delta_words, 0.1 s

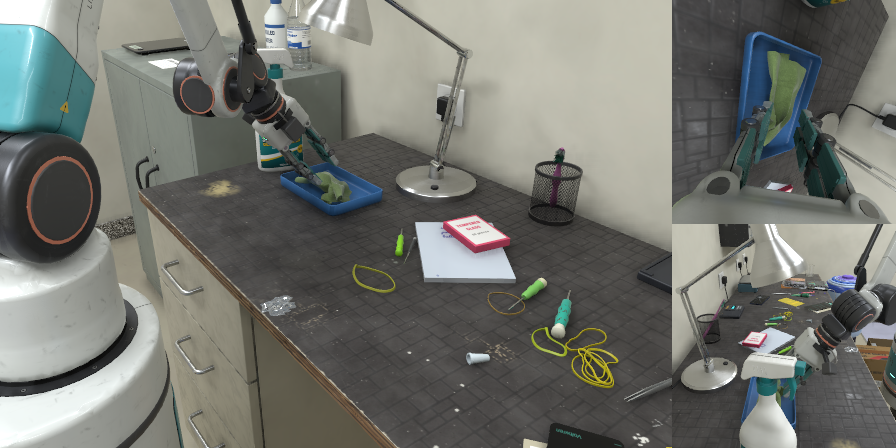R -43 423 1094, 49 80 35, 65 -60 46, 39. Camera 494, -1 45 89, 100 1 0

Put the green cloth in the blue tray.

R left 26 up 30 near 19 tipaway 0 open 13
